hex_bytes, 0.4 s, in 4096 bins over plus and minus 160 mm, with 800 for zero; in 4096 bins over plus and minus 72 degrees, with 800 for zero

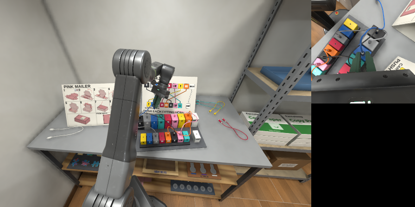R -4 496 600, -34 87 -35, -70 1 71, 11. Base. Head -38 39. Camera 681, 0 62 78, 100 0 0

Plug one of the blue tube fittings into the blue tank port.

7127C9A388288A27B4FFC800800800800800
